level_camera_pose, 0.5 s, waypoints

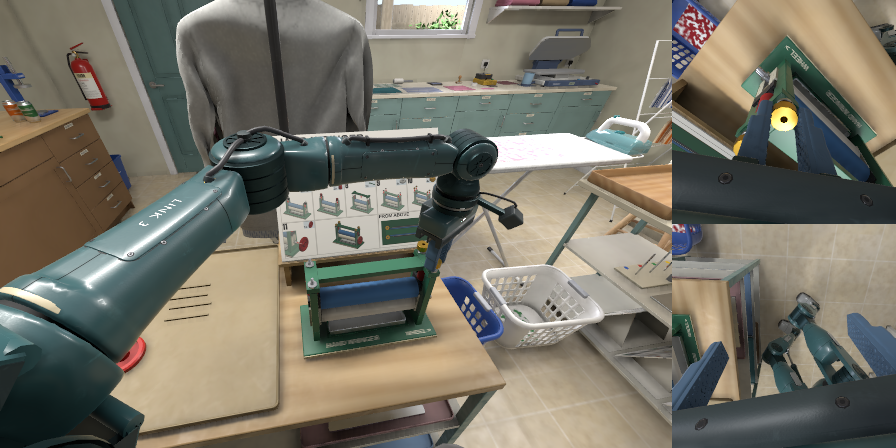R 391 216 90, 0 100 0, 42 0 -91, 110. L 190 358 369, 0 100 0, -75 0 -66, 22. Base. Head 21 36. Camera 572, 0 59 80, 100 0 0
R598554272500600500542500409110 L547589342500600500425500434022 B500500500 E500500

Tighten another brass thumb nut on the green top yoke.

L547589343500600500408500539000
